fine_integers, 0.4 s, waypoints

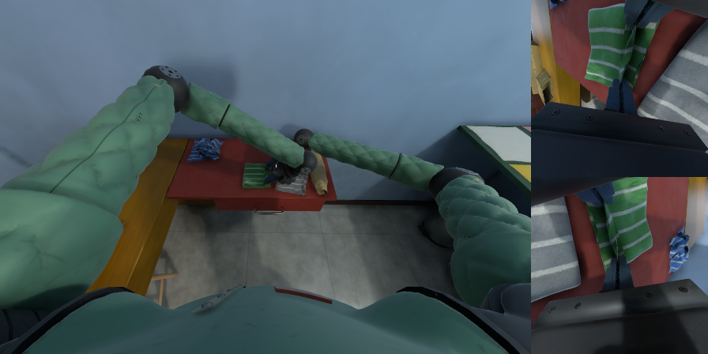R 720 -22 789, -5 70 -71, 4 71 70, 3. L 624 -14 785, 12 69 -71, -4 -71 -70, 3. Base. Head 0 52. Camera 140 -4 1435, 61 0 -79, 0 -100 0
71976,-2187,78890,-197,-28496,-11651,272,62383,-1369,78475,-23640,1060,-1186,337,0,0,0,-11,9002

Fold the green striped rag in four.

71976,-2282,79158,-199,-28509,-11606,1572,62385,-1580,78800,-23637,1061,-1183,1637,-1,0,1,11,8990
